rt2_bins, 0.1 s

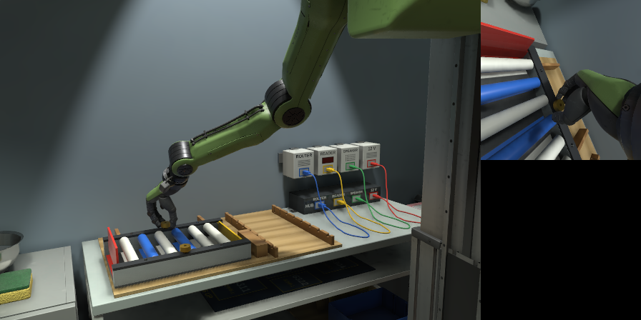R 379 -572 76, -19 -18 -97, 68 -73 0, 29, tips 15 25 125, 24 69 126, 6 69 125, -10 40 66. Base. Camera 438 504 437, -24 -95 -18, -97 25 -3

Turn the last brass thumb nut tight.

0 128 128 128 124 130 141 178 128 128 128 128 128 128 128 128 128 128 128 128 128 128 128
